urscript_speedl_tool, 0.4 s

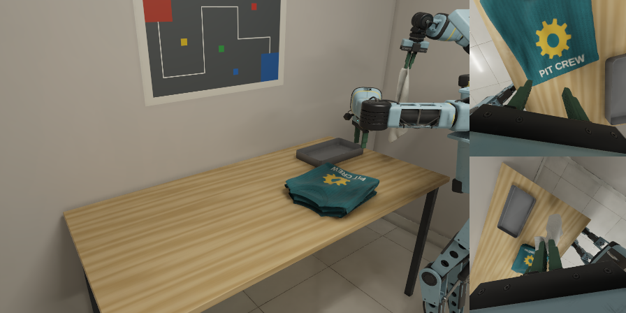R 842 240 1689, -8 99 11, 97 10 -21, 6. L 559 540 1433, 0 100 0, -10 0 99, 60. Base. Camera 779, -1 39 92, 100 2 0

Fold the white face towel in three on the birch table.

speedl(in_tool([0.007, -0.008, -0.050, 0.10, 0.10, 0.00]), a=5) # right
rq_move(239) # right
speedl(in_tool([0.000, 0.000, 0.000, 0.00, 0.00, 0.00]), a=5) # left
rq_move(116) # left
set_base([0.000, 0.000, 0.000])
